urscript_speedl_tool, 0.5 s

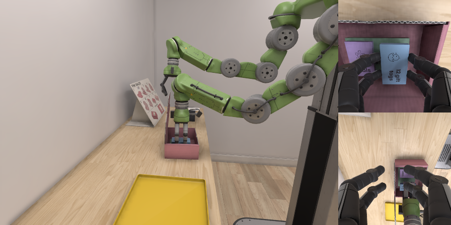R 11 182 1054, -7 99 -14, 100 6 -4, 33, tips 18 -25 147, 18 24 146, -18 25 147, -18 -25 147. L 58 358 845, 1 100 -1, -6 -1 -100, 45, tips 18 29 146, 18 -31 146, -18 -31 146, -18 30 146. Base. Camera 418, 0 26 96, 100 -1 0

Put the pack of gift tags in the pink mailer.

speedl(in_tool([-0.001, 0.000, 0.000, 0.00, 0.00, 0.00]), a=5) # right
rq_move(188) # right
set_thumb([0.000, 0.000, 0.000]) # right
set_index([0.000, 0.000, 0.000]) # right
set_middle([0.000, 0.000, 0.000]) # right
set_ring([0.000, 0.000, 0.000]) # right
speedl(in_tool([-0.001, 0.000, 0.050, 0.00, 0.00, 0.00]), a=5) # left
rq_move(195) # left
set_thumb([0.000, 0.000, 0.000]) # left
set_index([0.000, 0.000, 0.000]) # left
set_middle([0.000, 0.000, 0.000]) # left
set_ring([0.000, 0.000, 0.000]) # left
set_base([0.000, 0.000, 0.000])
